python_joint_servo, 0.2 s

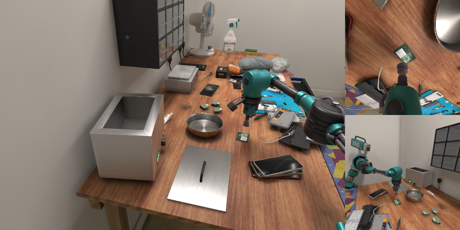R joints 137 88 -101 30 -92 91 -118, 289 -712 63, 1 0 -100, 86 -51 0, 40. Torso joints 293. Camera 356 98 554, 23 -83 -50, -96 -27 0
arm.servo_j([2.399, 1.538, -1.771, 0.524, -1.599, 1.596, -2.055])
arm.gripper.move(0.040)
torso.move(0.293)

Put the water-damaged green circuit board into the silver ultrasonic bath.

arm.servo_j([2.355, 1.544, -1.793, 0.536, -1.542, 1.560, -2.049])
